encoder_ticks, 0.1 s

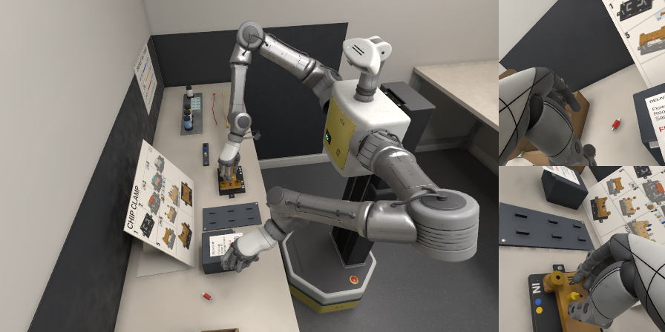R joints 120 43 -144 118 -16 -13 140, 542 -38 69, 0 0 -100, 65 76 0, 27, tips 15 29 134, 26 72 135, 7 72 136, -11 43 72. L joints 113 95 -122 128 -144 58 -82, 565 419 143, 32 11 -94, -89 -32 -34, 34, tips 14 -16 125, 16 -86 127, 7 -47 80, -11 -43 71. Torso joints 728. Base. Camera 571 818 891, -9 -73 -67, -99 14 -2
3408,2541,412,3395,1863,1897,3645,27,15,29,134,26,72,135,7,72,136,-11,43,72,3334,3131,660,3505,408,2704,1115,34,14,-16,125,16,-86,127,7,-47,80,-11,-43,71,728,0,0,2048

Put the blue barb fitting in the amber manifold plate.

3420,2567,417,3395,1851,1926,3625,27,15,29,135,26,72,135,7,72,136,-11,43,72,3334,3131,660,3506,408,2705,1115,34,13,-15,125,16,-85,126,7,-47,80,-11,-43,70,728,0,0,2048
